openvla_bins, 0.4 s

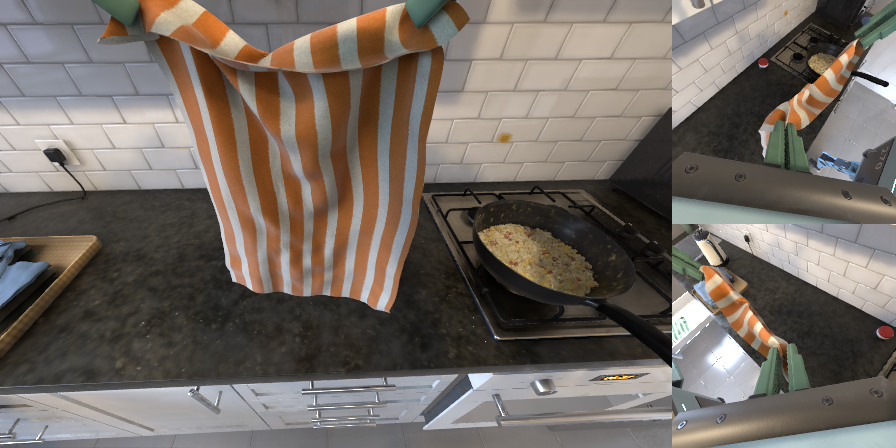R 73 -172 192, -58 26 77, 58 -54 61, 10. L -172 -175 193, 59 26 76, 49 64 -59, 3. Base. Head 0 42. Camera 1410, 0 -74 -67

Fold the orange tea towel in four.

127 127 127 128 128 128 12 128 128 128 128 128 128 0 128 128 128 128 128
